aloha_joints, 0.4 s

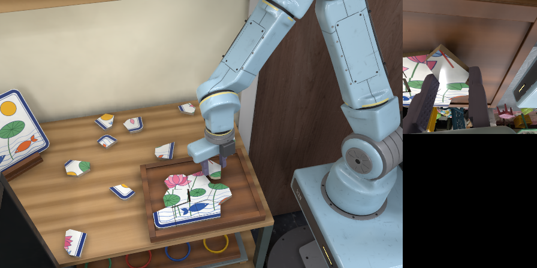R joints 65 28 58 131 -40 47 -106, 399 -91 910, -3 12 -99, -95 -30 -1, 38. Torso joints 470. Base. Camera 568 486 1648, -14 -67 -73, -98 21 -1
[1.129, 0.496, 1.017, 2.278, -0.702, 0.814, -1.857, 0.53, 0.470, 0.000, 0.000, 0.000]

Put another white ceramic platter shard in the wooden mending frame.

[1.120, 0.503, 1.017, 2.283, -0.716, 0.813, -1.874, 0.46, 0.470, 0.000, 0.000, 0.000]
